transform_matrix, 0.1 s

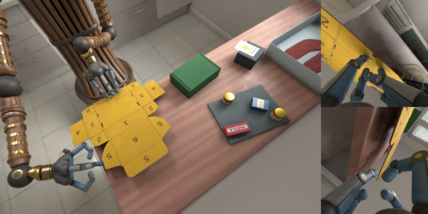R 942 -204 831, 33 88 -34, 36 22 91, 15, tips 0 0 178, 34 0 132, 0 34 132, -35 0 132. L 583 -1 780, 70 0 -71, -71 0 -70, 0, tips 0 -27 161, 32 -5 189, -1 -36 190, -32 -4 190. Base. Camera 1218 6 1575, -42 19 -89, 54 84 -8
right matrix: -0.874 0.359 0.327 0.942 0.420 0.219 0.881 -0.204 0.244 0.907 -0.342 0.831; gripper: 0.015; thumb: 0.000 0.000 0.178; index: 0.034 0.000 0.132; middle: 0.000 0.034 0.132; ring: -0.035 0.000 0.132
left matrix: 0.003 -0.713 0.701 0.583 -1.000 -0.001 0.004 -0.001 -0.002 -0.701 -0.713 0.780; gripper: 0.000; thumb: 0.000 -0.027 0.161; index: 0.032 -0.005 0.189; middle: -0.001 -0.036 0.190; ring: -0.032 -0.004 0.190
base: 0.000 0.000 0.000

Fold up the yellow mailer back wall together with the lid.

right matrix: -0.874 0.359 0.328 0.944 0.421 0.219 0.880 -0.185 0.244 0.907 -0.342 0.829; thumb: 0.000 0.000 0.179
left matrix: 0.003 -0.704 0.710 0.584 -1.000 -0.003 0.002 -0.001 0.001 -0.710 -0.704 0.786; thumb: 0.000 -0.029 0.159; index: 0.032 -0.004 0.190; middle: -0.001 -0.034 0.190; ring: -0.033 -0.004 0.190
